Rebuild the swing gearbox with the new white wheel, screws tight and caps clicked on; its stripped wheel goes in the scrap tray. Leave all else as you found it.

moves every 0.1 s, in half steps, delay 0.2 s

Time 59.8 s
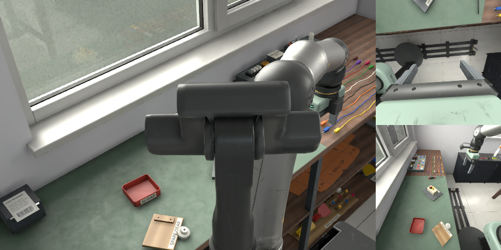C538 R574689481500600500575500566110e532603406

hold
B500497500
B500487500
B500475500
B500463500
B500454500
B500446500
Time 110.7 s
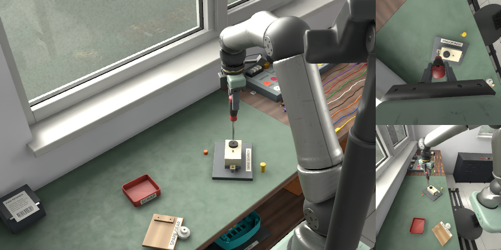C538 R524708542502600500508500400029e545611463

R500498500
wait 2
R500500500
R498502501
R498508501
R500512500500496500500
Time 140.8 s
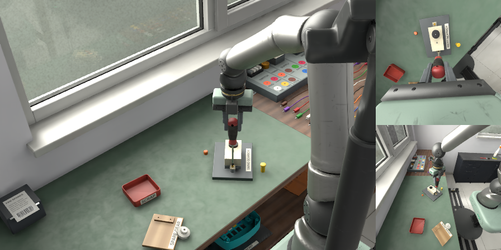C538 R521709514500600502600500506029e562601449

R499504498499386498500
R500504500499384498500e519506516
R502504499500386500500
R502504499500386500500
R499504498502386499500
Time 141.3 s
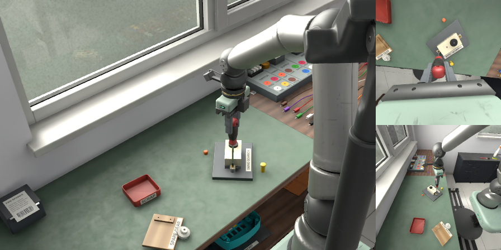C538 R520709514498600501540500591029e566602451

R500504500500386500500e525508520
R502504499500386500500
R502504499500386500500
R502504499500386500500
R503504501500384500500
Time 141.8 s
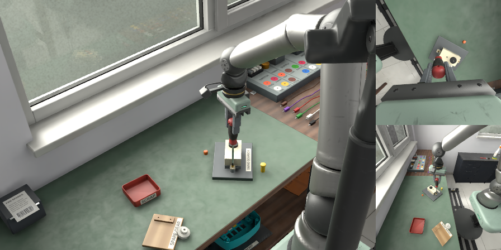C538 R521709514498600499438500578029e572604456

R503504501500384500500e538518530
R501504502500386500500
R503504501501390502500
R503504501501410502500
R501504502500434500500
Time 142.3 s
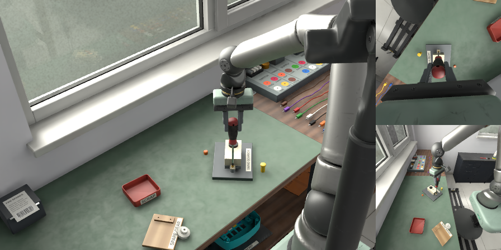C538 R521709514501600498404500471029e582609463

R499504503500464500500
R500504500501488502500
hold
hold
R498494501
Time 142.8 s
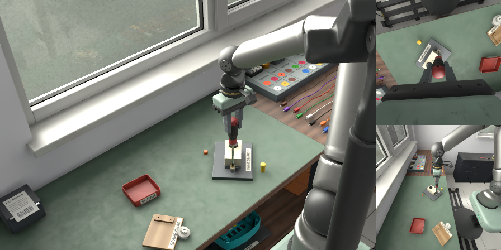C538 R521709514501600498418500443029e585611465

R498484501
R500470500
R503462501
R504464505502506499500
R508474510503516501500
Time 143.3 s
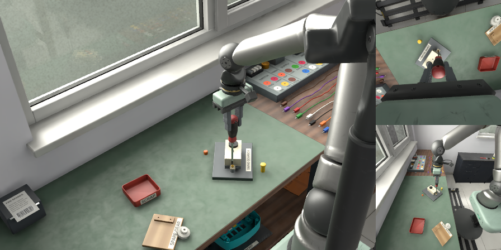C538 R521704514501600498418500443029e585609462

R516482517505528502500
R525490524508540503500
R533498532510552504500
R540504540512562504500
R544512544515568500500
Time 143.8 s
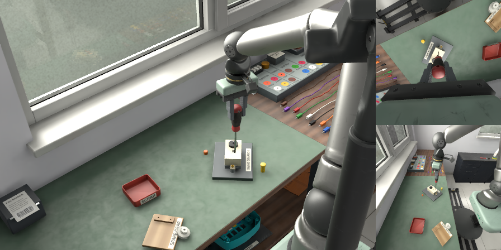C538 R526699518499600504406500467029e584605455

R547516546517572499500
R549516545516574498500
R552516543516574496500
R552516543514574492500
R552516543513574490500e488514533
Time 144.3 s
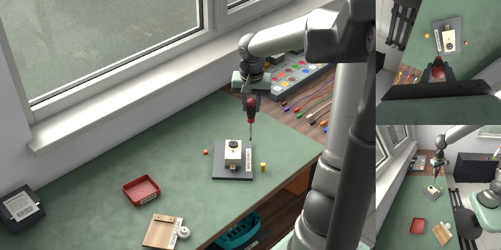C538 R539703531506598517406500534029e578604454

R552518543513574488500e492518542
R554518541511574489500
R553516539509574485500
R552516537507574484500
R551516535505574485500
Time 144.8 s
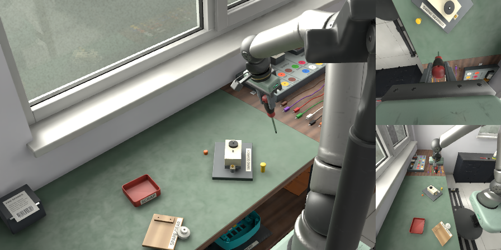C538 R554708543529595515451500587029e575609466

R551516535502574484500
R549518534499574483500
R546522533498572484500
R542524528497564486500e501566565
R535526522497554488500
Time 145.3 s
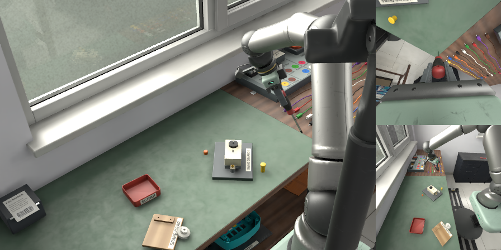C538 R569713553546588486528501596029e571624485

R526528515497540493500
R516530513498528494500
R509526507498516496500
R503520503
hold
